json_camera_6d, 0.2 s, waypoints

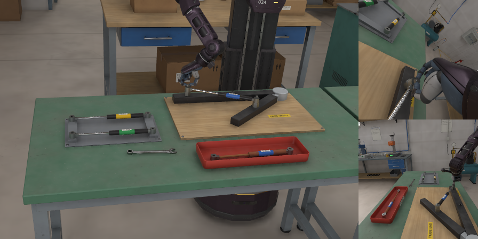R 35 -138 1866, -6 87 48, -99 -11 7, 3, tips 14 27 90, 17 48 91, 5 38 52, -9 36 47, -18 35 43. Base. Camera 843, 6 -87 -48
{"arm": {"position": [0.035, -0.138, 1.866], "rotation": [-0.116, 0.476, -0.872, -0.992, -0.105, 0.075], "gripper": 0.003, "thumb": [0.014, 0.027, 0.090], "index": [0.017, 0.048, 0.091], "middle": [0.005, 0.038, 0.052], "ring": [-0.009, 0.036, 0.047], "little": [-0.018, 0.035, 0.043]}, "base": [0.000, 0.000, 0.000]}

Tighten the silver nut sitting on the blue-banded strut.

{"arm": {"position": [0.036, -0.138, 1.863], "rotation": [-0.565, 0.367, -0.739, -0.823, -0.321, 0.469], "gripper": 0.000, "thumb": [0.015, 0.032, 0.088], "index": [0.017, 0.043, 0.088], "middle": [0.005, 0.038, 0.053], "ring": [-0.009, 0.035, 0.048], "little": [-0.018, 0.035, 0.042]}, "base": [0.000, 0.000, 0.000]}
